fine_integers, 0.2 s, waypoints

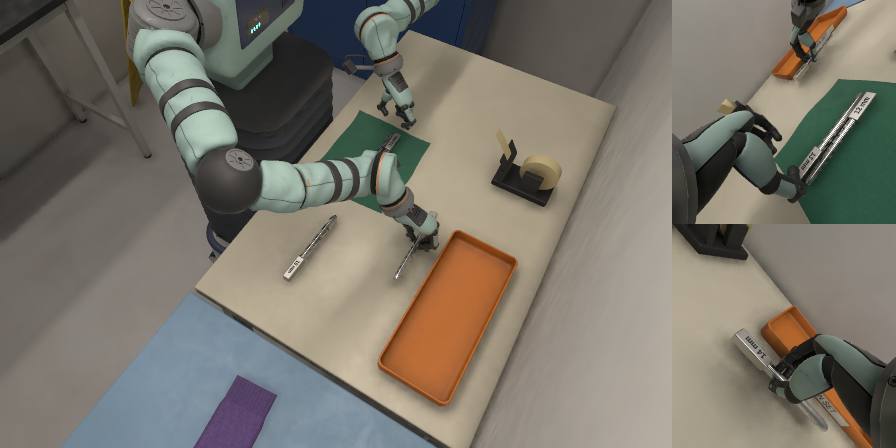R 539 -158 31, 0 0 -100, 100 7 0, 10, tips 13 30 103, 17 52 104, 3 52 104. L 361 64 74, -3 -9 -100, -97 23 1, 26, tips 13 -13 91, 13 -66 91, 5 -37 62. Base. Camera 659 -655 883, -28 44 -85, 85 53 -1
53865,-15834,3121,21444,22954,4,954,1294,2964,10329,1717,5182,10421,299,5175,10417,36135,6359,7412,19020,-24060,790,2589,1311,-1255,9080,1322,-6554,9123,511,-3654,6188,0,0,0

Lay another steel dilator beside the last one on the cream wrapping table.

52165,-16887,6121,21449,22953,-6,0,1454,4074,9905,1681,4305,10127,325,4755,10250,36087,6392,7404,19160,-24005,826,2679,1266,-1202,9084,1305,-6623,9206,512,-3655,6200,-1,87,-3
